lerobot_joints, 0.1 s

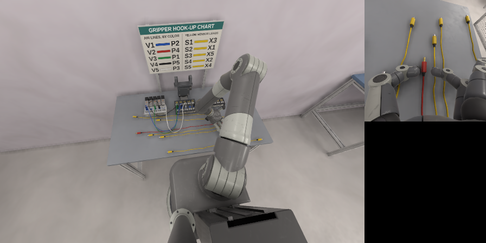R joints 29 64 23 110 108 -75 88, 485 -249 871, -11 -68 -72, -99 1 14, 24, tips 0 -25 158, 30 122 159, 0 23 160, -30 125 157. Torso joints 908. Base. Camera 7 146 1762, 51 -8 -86, -15 -99 0
{"j1.pos": 28.9, "j2.pos": 64.1, "j3.pos": 23.3, "j4.pos": 110.4, "j5.pos": 107.6, "j6.pos": -75.0, "j7.pos": 87.5, "grip.pos": 16, "thumb_x.pos": 0.0, "thumb_y.pos": -24.8, "thumb_z.pos": 157.8, "index_x.pos": 30.3, "index_y.pos": 122.1, "index_z.pos": 159.3, "middle_x.pos": 0.0, "middle_y.pos": 22.9, "middle_z.pos": 160.0, "ring_x.pos": -30.3, "ring_y.pos": 124.7, "ring_z.pos": 157.0, "t1.pos": 908.2, "forward.pos": 0.0, "left.pos": 0.0, "turn_left.pos": 0.0}

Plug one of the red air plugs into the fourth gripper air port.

{"j1.pos": 28.5, "j2.pos": 65.3, "j3.pos": 22.8, "j4.pos": 109.4, "j5.pos": 107.5, "j6.pos": -74.7, "j7.pos": 87.9, "grip.pos": 16, "thumb_x.pos": 0.0, "thumb_y.pos": -25.2, "thumb_z.pos": 157.9, "index_x.pos": 30.3, "index_y.pos": 125.4, "index_z.pos": 156.1, "middle_x.pos": 0.0, "middle_y.pos": 22.7, "middle_z.pos": 159.9, "ring_x.pos": -30.3, "ring_y.pos": 125.0, "ring_z.pos": 157.1, "t1.pos": 908.3, "forward.pos": -0.2, "left.pos": 0.0, "turn_left.pos": 0.0}
